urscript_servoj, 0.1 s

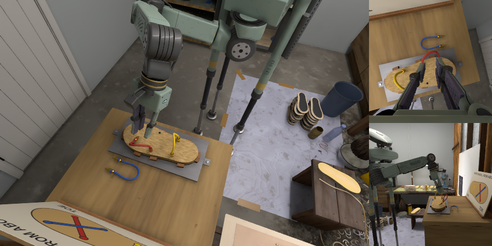R joints 66 102 -69 111 -89 92 47, 737 -72 969, 37 -5 -93, 0 -100 5, 24. Torso joints 586. Camera 935 167 1438, -50 -27 -82, -54 84 5
servoj([1.1464, 1.7847, -1.1973, 1.9381, -1.5472, 1.6142, 0.8160])
rq_move(204)
set_torso([0.586])

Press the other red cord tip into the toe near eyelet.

servoj([1.1732, 1.7367, -1.1854, 1.8682, -1.4958, 1.6158, 0.5338])
